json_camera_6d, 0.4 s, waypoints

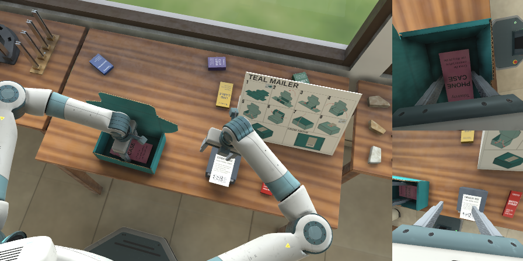R 70 80 1250, -20 31 93, 94 33 9, 89. L -265 75 1420, 0 37 93, -28 89 -36, 83. Base. Camera 1368, 0 -37 -93
{"right": {"position": [0.070, 0.080, 1.250], "rotation": [0.274, -0.894, 0.354, 0.941, 0.325, 0.093], "gripper": 0.089}, "left": {"position": [-0.265, 0.075, 1.420], "rotation": [0.960, 0.258, -0.106, -0.279, 0.891, -0.359], "gripper": 0.083}, "base": [0.000, 0.000, 0.000]}

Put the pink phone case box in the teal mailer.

{"right": {"position": [0.070, 0.080, 1.250], "rotation": [0.274, -0.894, 0.354, 0.941, 0.325, 0.092], "gripper": 0.089}, "left": {"position": [-0.265, 0.077, 1.424], "rotation": [0.960, 0.258, -0.106, -0.279, 0.891, -0.357], "gripper": 0.074}, "base": [0.000, 0.000, 0.000]}
